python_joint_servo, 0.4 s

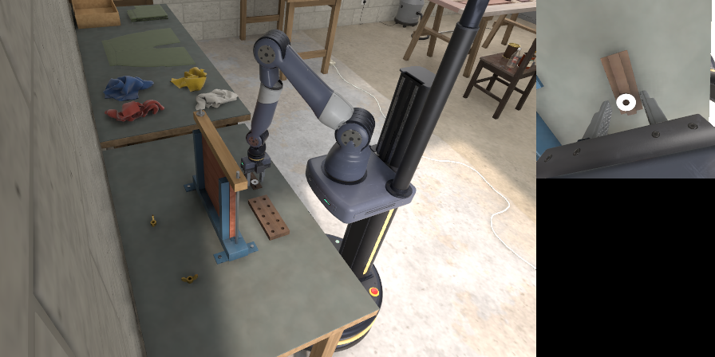R joints 46 61 108 0 10 42, 293 -243 784, 0 0 -100, -100 -2 0, 50. Torso joints 588. Base. Camera 770 758 1789, -35 -66 -67, -91 42 7
arm.servo_j([0.807, 1.072, 1.888, 0.007, 0.181, 0.741])
arm.gripper.move(0.050)
torso.move(0.588)
base.move(0.000, 0.000, 0.000)

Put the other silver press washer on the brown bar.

arm.servo_j([0.808, 1.072, 1.888, 0.006, 0.183, 0.742])
arm.gripper.move(0.000)
